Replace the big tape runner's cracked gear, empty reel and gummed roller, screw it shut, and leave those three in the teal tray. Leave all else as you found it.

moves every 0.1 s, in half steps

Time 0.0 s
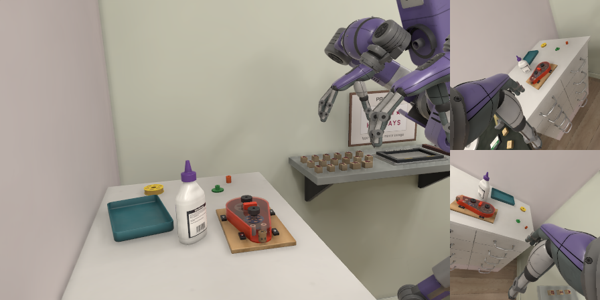C514 R576539500500600500402500521096t515488623i521606624m504606625r487607622e594493570 L574533404500600500598500479096t515512623i521394624m504394625r487393622e643537373

hold
Rm500498500
Ri498500500m500481499r500489501
Ri496500500m500456485r500458494
Ri495500500m502446462r502437467
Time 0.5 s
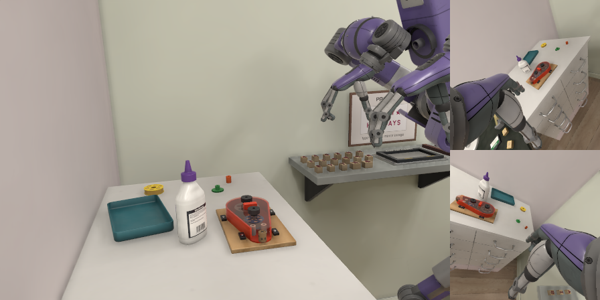C514 R576539500500600500402500521085t515488623i518605624m504571616r487575619e594493570 L574533404500600500598500479096t515512623i521394624m504394625r487393622e643537373

Rm502461457r503451448
Ri498500500m502484470r502480459
Rr501497481
Rm500499494r500499493
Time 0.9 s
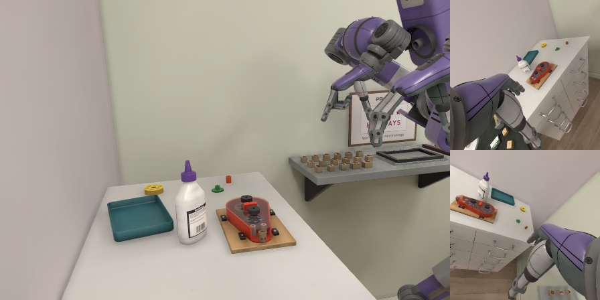C514 R576539500500600500402500521072t515488623i515605624m506544578r490540571e594493570 L574533404500600500598500479096t515512623i521394624m504394625r487393622e643537373

Ri500499500m500500496r500500495
Rt500506501i500494501m500500497r500501496
R500500500500498500500t500511501i500489501
Rt500512501i500486501
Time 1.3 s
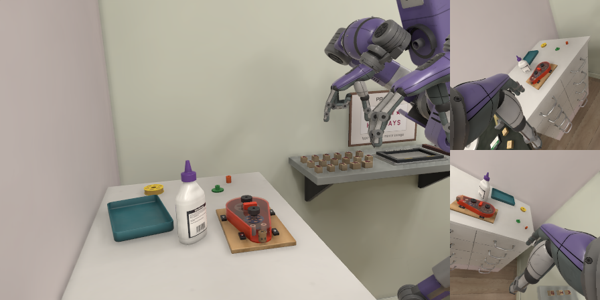C514 R576539500500600500402500520059t515496624i515596625m506544574r490540566e594493570 L574533404500600500598500479096t515512623i521394624m504394625r487393622e643537373

Rt500513500i500486500
Rt500512500i500487500
Rt500513500i500487500
Rt500513500i500488500
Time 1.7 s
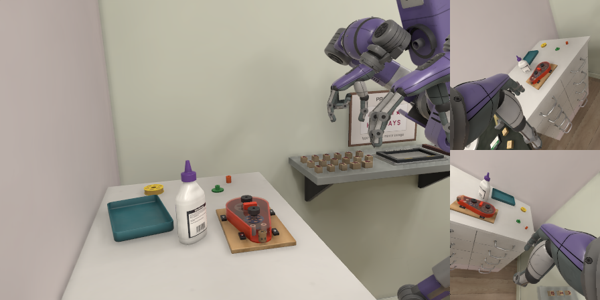C514 R576539500500600500402500520034t515512624i515578625m506544574r490540566e594493570 L574533404500600500598500479096t515512623i521394624m504394625r487393622e643537373

Rt500511500i500495500
Rt500508500i500495500
Rt500504499i500492499m500500499
Rt501518495i502476494m500500497r500500497
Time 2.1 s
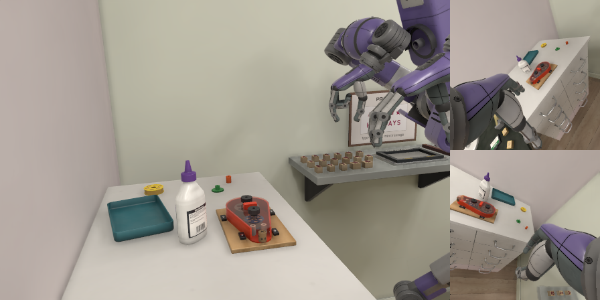C514 R576539500500600500402500520019t515522624i516569625m506544574r490540566e594493570 L574533404500600500598500479096t515512623i521394624m504394625r487393622e643537373

Rt500501500i499500500m500500501r500499500
Rm500500501r500500501
Ri499512503m500500502 B502503502
B504508504
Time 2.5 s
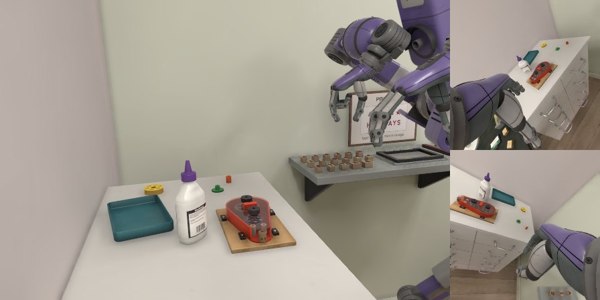C514 R576539499500600500402500520020t515523624i515571625m506544574r490540566e594493570 L574533404500600500598500479096t515512623i521394624m504394625r487393622e643537373

B507513506
B510518507
B512522510
B514526512
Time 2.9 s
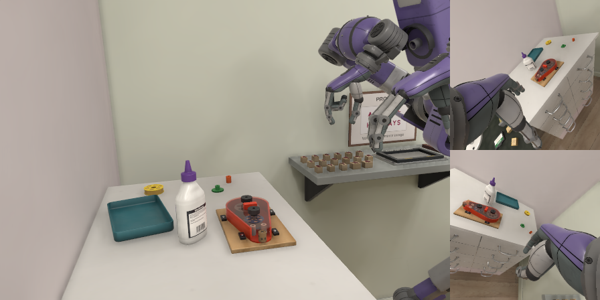C514 R570539490500600500402500517020t515522624i515571626m506544575r490540566e587493562 L570533395500600500598500481096t515512623i521394624m504394625r487393622e640537367

B516530514
B518533514
B519535515
B520537517
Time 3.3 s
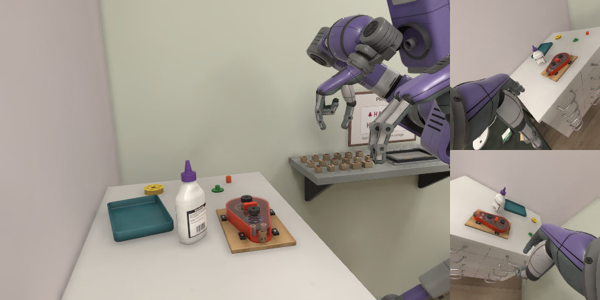C514 R560539474500600500401500513020t515522624i515571626m506544575r490540566e575493548 L564533378500600500599500486096t515512623i521394624m504394625r487393622e636537354

B520538518
B521539518
B521540518
B521540518
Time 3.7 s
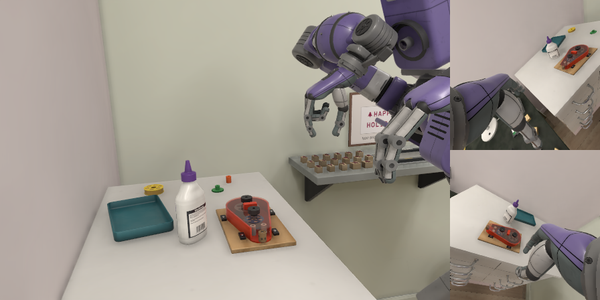C514 R550539457500600500400500509020t515522624i515571626m506544575r490540566e560493529 L559533361500600500600500490096t515512623i521394624m504394625r487393622e631537339

B521538517
B520538517
B519536516
B518533515
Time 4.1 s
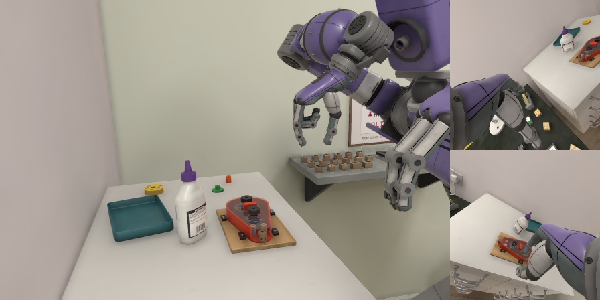C514 R540539435500600500400500503020t515522624i515571626m506544575r490540566e547493510 L554533340500600500600500496096t515512623i521394624m504394625r487393622e628537323

B516529513
B514526512
B511521510
B510517508
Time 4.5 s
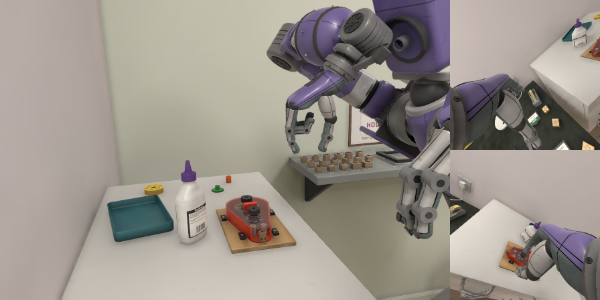C514 R534539423500600500400500500020t515522624i515571626m506544575r490540566e539493496 L551533328500600500600500499096t515512623i521394624m504394625r487393622e626537313

B507513506
B505509504
hold
hold
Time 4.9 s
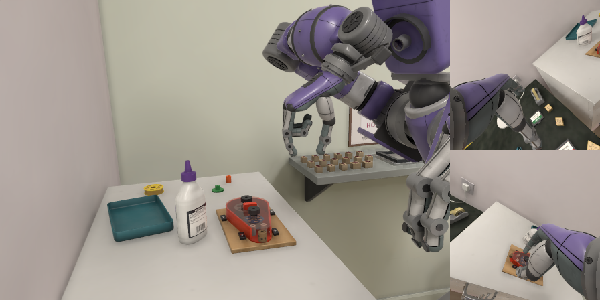C514 R533539419500600500400500499020t515522624i515571626m506544575r490540566e536493491 L551533324500600500600500500096t515512623i521394624m504394625r487393622e625537309

hold
hold
hold
hold
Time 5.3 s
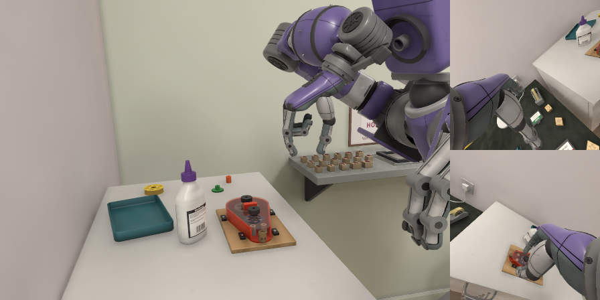C514 R533539419500600500400500499020t515522624i515571626m506544575r490540566e536493492 L551533325500600500600500500096t515512623i521394624m504394625r487393622e625537309

hold
hold
R488506516500516500500 L489500514500502500500
R473514533500532500500 L473502529500506500500
R455526556500540500500 L454502549500508500500
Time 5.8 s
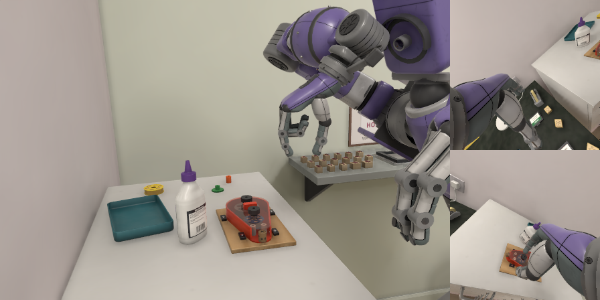C514 R530540422500600500400500510020t515522624i515571626m506544575r490540566e536493493 L548533328500600500600500498096t515512623i521394624m504394625r487393622e622537308

R443534572500542500500 L442502565500508500500
R436544582500542500500 L431504578500506500500
R435548584500540500500e506522556 L428504580500506500500
R436556580500540500500e513510551 L428504580500508500500
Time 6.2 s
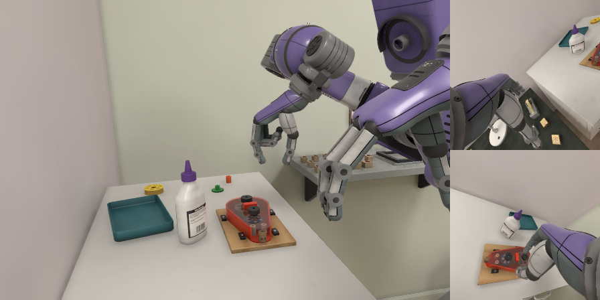C514 R518549438501600500408501538020t515522624i515571626m506544575r490540566e536499503 L535534342500600500600500493096t515512623i521394624m504394625r487393622e606532305

R442558574500540500500e508516539 L431504578502508501500
R449564564502542501500 L430506579501508503500
R460562550502540501500 L429506577499506502500e407476517
R476550531501540503500e492508489 L429504577500506500500
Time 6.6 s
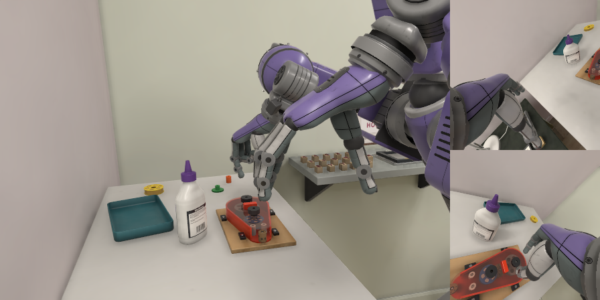C514 R507561451501600500422500563020t515522624i515571626m506544575r490540566e535504509 L521535358500600500599500488096t515512623i521394624m504394625r487393622e586528307

R488534516499544502500e494490475 L429502577500506500500
R496514503500560500500e495470451 L439504570502508501500
R498504499500578500500e491476440 L447504559501508503500
R501500498502586501500e496472436 L464502538501506503500
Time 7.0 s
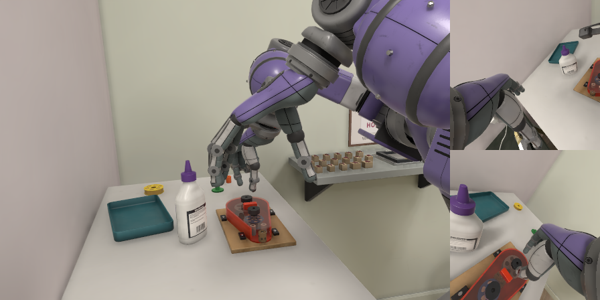C514 R506566453500600500455500590020t515522624i515571626m506544575r490540566e534500501 L508535373500600500599500483096t515512623i521394624m504394625r487393622e568523313

R501500498500588500500e496482445 L479502525500506500500
R500498500500588500500 L492500512
R500500500500588500500
R500500500501586498500
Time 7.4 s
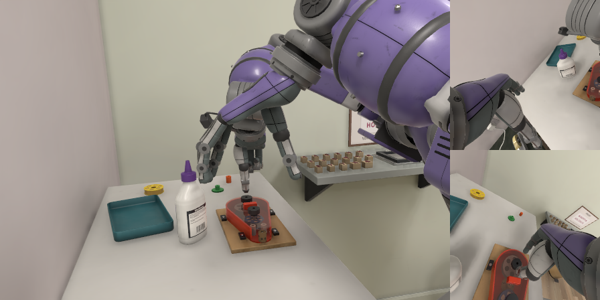C514 R506566453500600500517500599020t515522624i515571626m506544575r490540566e532499492 L505536376500600500598499480096t515512623i521394624m504394625r487393622e565523315

R500500500500582500500e492510485
R500500500500554500500 L500500500
R500498500500520500500
hold
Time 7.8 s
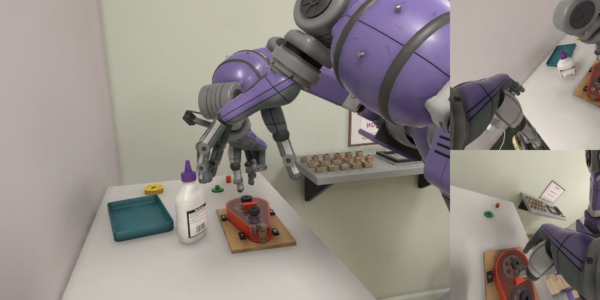C514 R506566453500600500554500584020t515522624i515571626m506544575r490540566e531501490 L505536376500600500598500480096t515512623i521394624m504394625r487393622e565523315

hold
hold
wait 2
R500516500
R500530500
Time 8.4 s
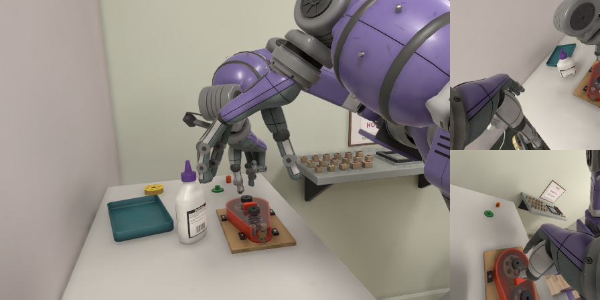C514 R506567453500600500553500585020t515522624i515571626m506544575r490540566e531501490 L505536376500600500598500480096t515512623i521394624m504394625r487393622e565523315

R500536500
R500530500
R500522500
R500514500
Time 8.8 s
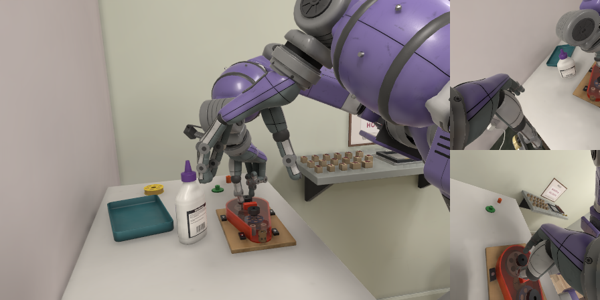C514 R506573453500600500553500585020t515522624i515571626m506544575r490540566e529504490 L505536376500600500598500480096t515512623i521394624m504394625r487393622e565523315

hold
R500502500
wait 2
Rt500505500i500494500
hold
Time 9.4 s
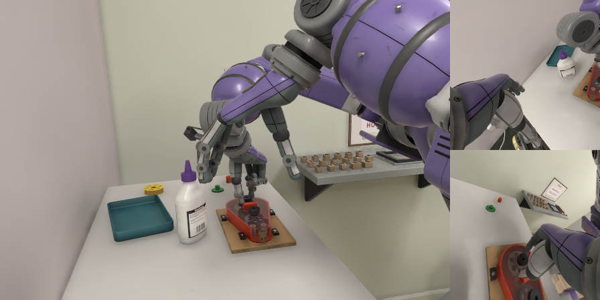C514 R506573453500600500553500585017t515525624i515568626m506544575r490540566e529505490 L505536376500600500598500480096t515512623i521394624m504394625r487393622e565523315

Rt500505500i500494500
Rt500504500i500494500
Rt500504500i500499499
Rt501506499i501491498m500500499
Rt502520493i504477491m500500497r500500497
Rt503533486i506465484
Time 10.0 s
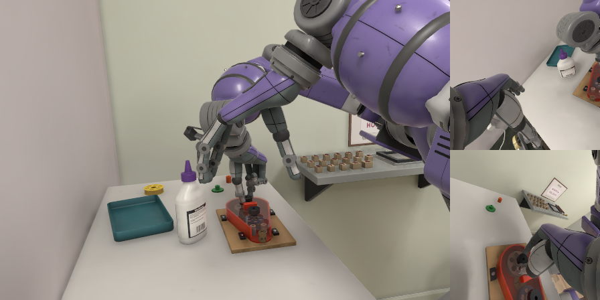C514 R506573453500600500553500585010t515529624i516564626m506544573r490540565e529505490 L505536376500600500598500480096t515512623i521394624m504394625r487393622e565523315

R500500500500494500500t504536483i507463480m500500497r500500497
R500500500500480500500t504536483i506463480m500500497r500500497
R500500500500456500500i507463481m500500497r500500497
R500498500500426500500m500500497r500500497
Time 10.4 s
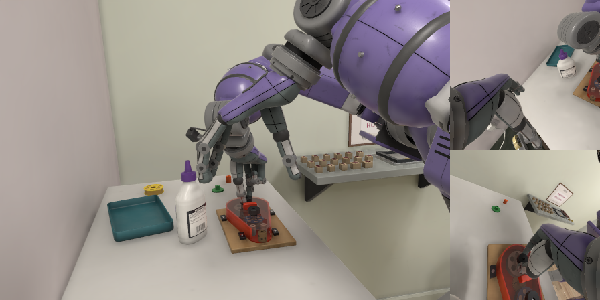C514 R506574453500600500540500591009t515530624i515564625m506544569r490540561e530504490 L505536376500600500598500480096t515512623i521394624m504394625r487393622e565523315

R500498500500404500500m500500497r500501497e514476518
R500500500499400502500
R500500500499398502500m500500497r500501497
R500498500500400500500e520484550
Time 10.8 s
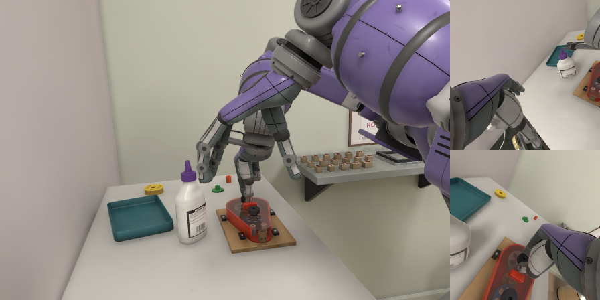C514 R506574453500600500473500596009t515530624i515564625m506544566r490542558e532500496 L505536376500600500598500480096t515512623i521394624m504394625r487393622e565523315

R500498500500398500500m500500497r500501498
R501500498500398500500
R501500498500398500500e525524590
R500498500500398500500m500501499r500501500
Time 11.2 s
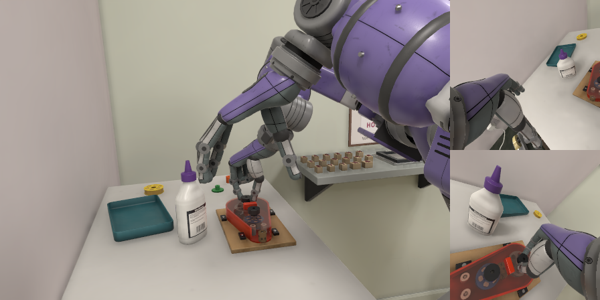C514 R506574453500600500416500554009t515530624i515564625m506544563r490542556e537501510 L505536376500600500598500480096t515512623i521394624m504394625r487393622e565523315

R500498500498398499500
R500498500500400500500
R500498500500418500500
R500498500499458502500
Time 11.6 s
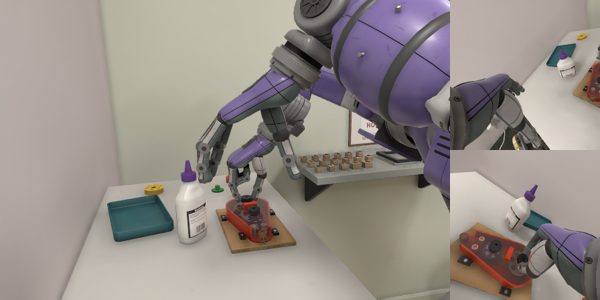C514 R506573453500600500401500488009t515530624i515564625m506545563r490543556e546508529 L505536376500600500598500480096t515512623i521394624m504394625r487393622e565523315

hold
hold
hold
hold
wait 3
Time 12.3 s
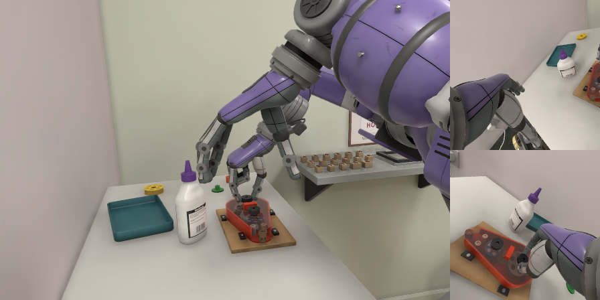C514 R506573453499600500401499484009t515530624i515564625m506545562r490543556e547509530 L505536376500600500598500480096t515512623i521394624m504394625r487393622e565523315

hold
R501498498501498498500
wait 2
Rt504528489i506470487
R501498498500498500500t501510497i502489497
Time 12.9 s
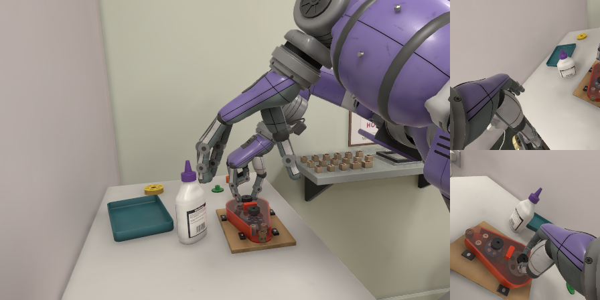C514 R506573453500600500401500483009t515530624i515564625m506545562r490543556e547509530 L505536376500600500598500480096t515512623i521394624m504394625r487393622e565523315

Rt500499500i500501500
R497498501500502500500t500499500i500501500
R483498516t500499500i500501500
R474498530t500499500i500502500e516506521
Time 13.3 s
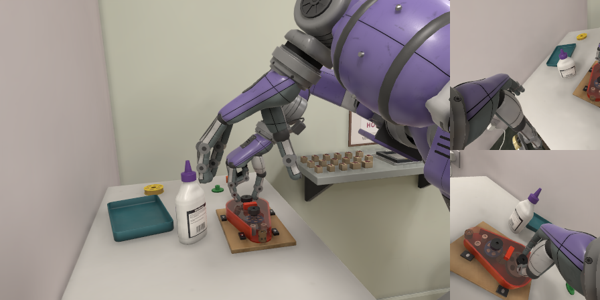C514 R505573454500600500401500483015t515525625i515566626m506545563r490543556e547509531 L505536376500600500598500480096t515512623i521394624m504394625r487393622e565523315

R500498531t500497499i500505500m500500502r500499501e523508527
R535500515t500499499i500503500m500499506r500499505e515516523
R544500473m500498507r500497507
R523500438m500499507r500498507
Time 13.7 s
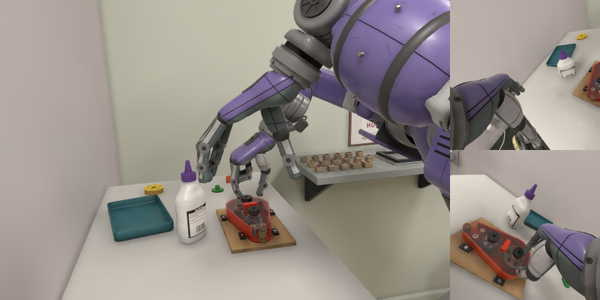C514 R508573456500600500401500484020t515523624i514572626m506543568r490541561e549511534 L505535376500600500598500480096t515512623i521394624m504394625r487393622e565523315

R486502438t500501501m500499504r500499505
R459502471i502492499m500500502
R456500526m500500502
R477500565i500499500
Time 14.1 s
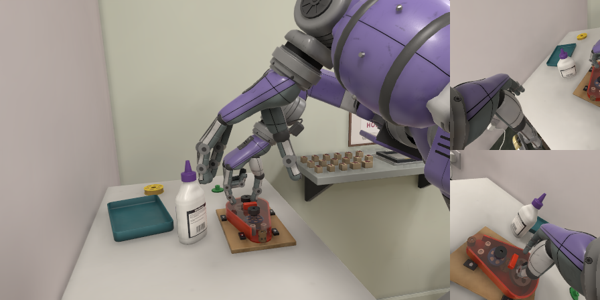C514 R503573450500600500401500483019t518522625i515569625m507543572r490540565e544511528 L505536376500600500598500480096t515512623i521394624m504394625r487393622e565523315

R515500561m500501502
R541502531t493507499
R544502474t498503499e492486485
R523500438t500501500e461474448
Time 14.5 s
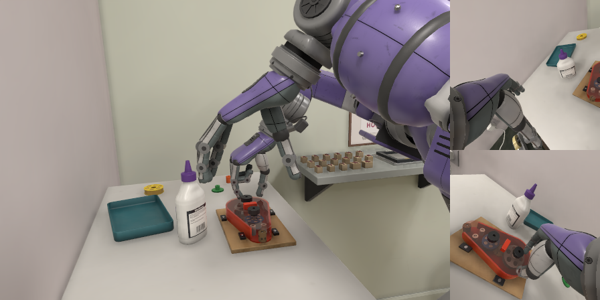C514 R508573456500600500401500484019t514524625i514572626m507544574r490540565e549512534 L505536376500600500598500480096t515512623i521394624m504394625r487393622e565523315

R486500438t501500500
R459500469t501499500i502492499
R456500526
R477500565i500500499
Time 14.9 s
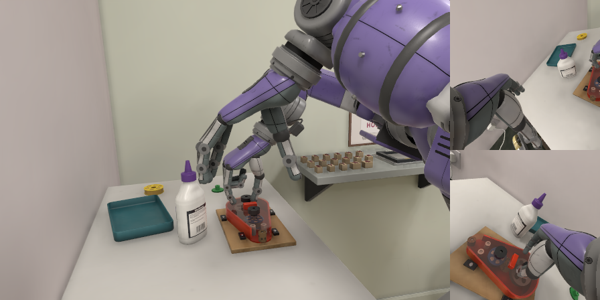C514 R503573450500600500401500483019t518522625i516569625m507544574r490540565e544510528 L505536376500600500598500480096t515512623i521394624m504394625r487393622e565523315

R515500561i500501500
R541500529t493507499i499501500
R542502474t498503499e492484485
R522500437t500501500
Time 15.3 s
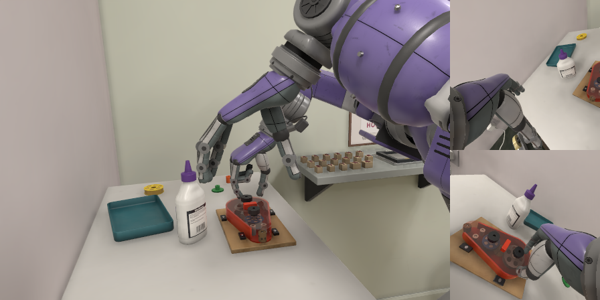C514 R508573456500600500401500484020t514524624i514573625m507544574r490540565e549512534 L505536376500600500598500480096t515512623i521394624m504394625r487393622e565523315

R487500440i501497500
R460500472i502492499
R456500526
R477500562i500499500
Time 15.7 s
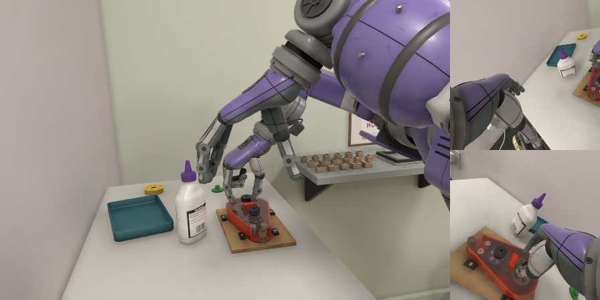C514 R503573450500600500401500483019t517522625i515569625m507544574r490540565e544511528 L505536376500600500598500480096t515512623i521394624m504394625r487393622e565523315

R515500561
R541502531t493507499e532498531
R544502474t498503499
R522498437t500501500
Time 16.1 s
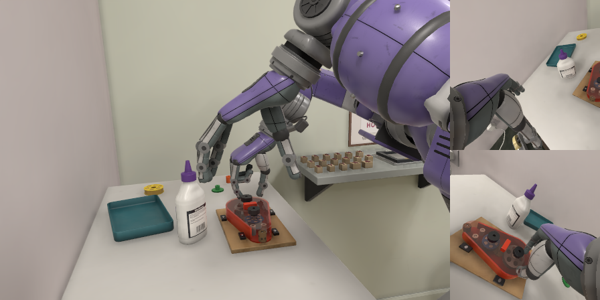C514 R508573456499600500401499484019t514524624i514572626m507544574r490540565e549511533 L505536376500600500598500480096t515512623i521394624m504394625r487393622e565523315

R486500438
R460502472i502492499
R458500526i500498500
R477500565
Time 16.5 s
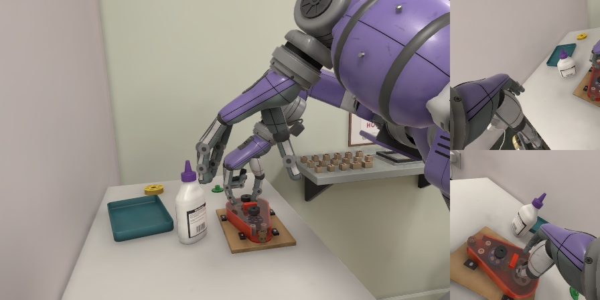C514 R503573450500600500401500483019t517523625i515569625m507544574r490540565e544511528 L505536376500600500598500480096t515512623i521394624m504394625r487393622e565523315

R512500562
R541500531t493507499e532500531
R544500474t498503499e492484485
R524500436e459478447
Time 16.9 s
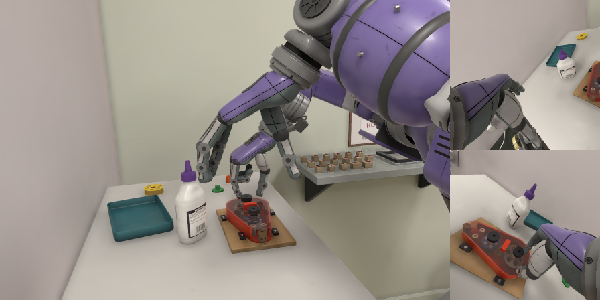C514 R508573457500600500401500484019t514524624i514572626m507544574r490540565e549511534 L505536376500600500598500480096t515512623i521394624m504394625r487393622e565523315

R486502438t501499500e456484445
R459502471i502492499
R456498526
R478500563i500499500
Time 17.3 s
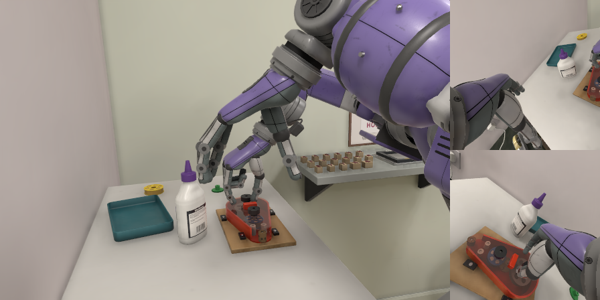C514 R503573450500600500401500483019t518522625i515569625m507544574r490540566e544510527 L505536376500600500598500480096t515512623i521394624m504394625r487393622e565523315

R515500561i500501500
R541500529t494507499
R544500474t498503500
R522500437t500501500e459476447
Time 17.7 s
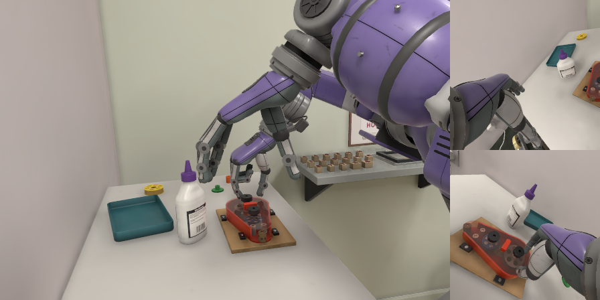C514 R508573456499600500401499484020t514524624i515573626m507544574r490540566e549512534 L505536376500600500598500480096t515512623i521394624m504394625r487393622e565523315

R485502439i500496500
R459502474i501492499
R456500527i500498500
R476500564
